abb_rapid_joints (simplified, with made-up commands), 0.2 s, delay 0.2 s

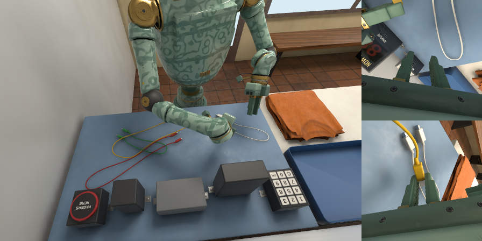R joints 43 16 -42 78 118 -114 47, 427 -37 78, -36 59 -72, -36 63 69, 13. L joints 28 26 -43 124 56 -98 96, 442 67 135, 52 -37 -77, -4 89 -46, 30. Torso joints 403. Base. Camera 732 -401 709, -54 24 -80, 43 90 -2
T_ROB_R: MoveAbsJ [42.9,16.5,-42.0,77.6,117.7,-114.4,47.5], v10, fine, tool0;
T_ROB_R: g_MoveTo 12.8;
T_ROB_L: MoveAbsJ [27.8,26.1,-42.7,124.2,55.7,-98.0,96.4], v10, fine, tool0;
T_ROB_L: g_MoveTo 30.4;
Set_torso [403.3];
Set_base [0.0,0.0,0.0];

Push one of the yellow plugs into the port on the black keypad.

T_ROB_R: MoveAbsJ [40.2,12.0,-35.6,73.2,111.8,-101.8,46.2], v150, fine, tool0;
T_ROB_R: g_MoveTo 0.0;
Set_base [0.0,0.1,0.0];
